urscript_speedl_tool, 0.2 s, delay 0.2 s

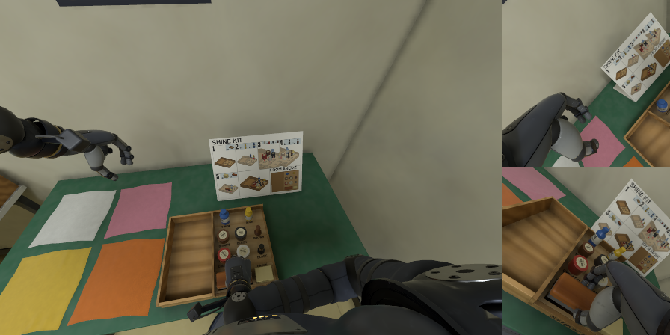R -56 682 120, -1 100 0, -16 -1 99, 39, tips 15 18 124, 23 72 126, 6 72 125, -10 43 56, -22 42 51. L -332 338 297, 0 100 0, -13 0 -99, 36, tips 15 -21 125, 24 -72 125, 6 -72 126, -10 -40 66, -21 -39 59. Base. Head -12 49. Camera 761, 0 75 66, 100 0 0

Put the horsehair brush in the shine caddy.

speedl(in_tool([0.001, 0.000, 0.023, 0.00, 0.00, 0.00]), a=5) # right
rq_move(191) # right
set_thumb([0.000, 0.000, 0.000]) # right
set_index([0.000, 0.000, 0.000]) # right
set_middle([0.000, 0.000, 0.000]) # right
set_ring([0.000, 0.000, 0.000]) # right
set_little([0.000, 0.000, 0.000]) # right
speedl(in_tool([0.000, 0.000, 0.000, 0.00, 0.00, 0.00]), a=5) # left
rq_move(159) # left
set_thumb([0.000, 0.000, 0.000]) # left
set_index([0.000, 0.000, 0.000]) # left
set_middle([0.000, 0.000, 0.000]) # left
set_ring([0.000, 0.000, 0.000]) # left
set_little([0.000, 0.000, 0.000]) # left
set_base([0.000, 0.000, 0.00])
set_head([0.00, 0.00])
